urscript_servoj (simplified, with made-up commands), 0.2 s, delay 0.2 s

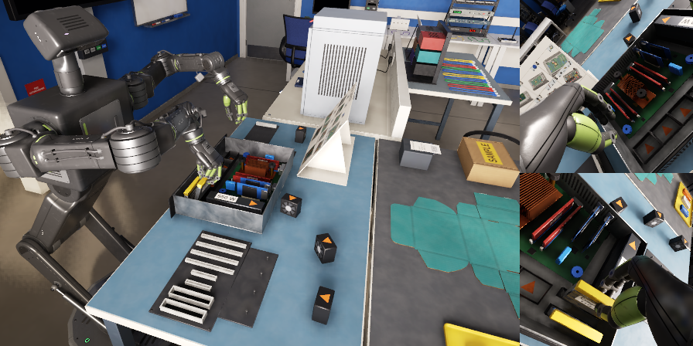R joints 101 -2 -97 103 77 -89 103, 366 101 115, -23 -6 -97, 97 0 -23, 10, tips 15 32 124, 24 57 126, 6 57 125, -10 43 56, -22 42 51. L joints 89 104 -74 127 94 -65 9, 350 397 192, 1 0 -100, -96 26 -1, 13, tips 15 -33 125, 24 -61 125, 7 -61 125, -10 -40 66, -22 -39 60. Torso joints 417. Base. Camera 789 -715 745, -24 80 -56, 95 30 3
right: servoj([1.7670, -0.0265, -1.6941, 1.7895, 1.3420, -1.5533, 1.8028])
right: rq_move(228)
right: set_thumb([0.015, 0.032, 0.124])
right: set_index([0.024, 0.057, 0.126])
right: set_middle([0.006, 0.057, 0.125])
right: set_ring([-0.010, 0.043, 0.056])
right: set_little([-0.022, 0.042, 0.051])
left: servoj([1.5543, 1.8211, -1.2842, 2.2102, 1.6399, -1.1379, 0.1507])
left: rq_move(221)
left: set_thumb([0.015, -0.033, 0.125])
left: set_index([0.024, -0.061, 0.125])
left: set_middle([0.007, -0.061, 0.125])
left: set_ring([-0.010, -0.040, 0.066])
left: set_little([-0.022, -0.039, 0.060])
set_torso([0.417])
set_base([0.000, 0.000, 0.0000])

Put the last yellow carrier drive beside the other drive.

right: servoj([1.7420, -0.0255, -1.6925, 1.7913, 1.3162, -1.5615, 1.8032])
right: rq_move(255)
right: set_thumb([0.017, 0.049, 0.119])
right: set_index([0.022, 0.048, 0.123])
right: set_middle([0.006, 0.050, 0.121])
right: set_ring([-0.010, 0.042, 0.056])
left: servoj([1.5545, 1.8222, -1.2846, 2.2087, 1.6416, -1.1376, 0.1484])
left: set_thumb([0.014, -0.033, 0.125])
left: set_ring([-0.010, -0.041, 0.065])
left: set_little([-0.021, -0.039, 0.060])
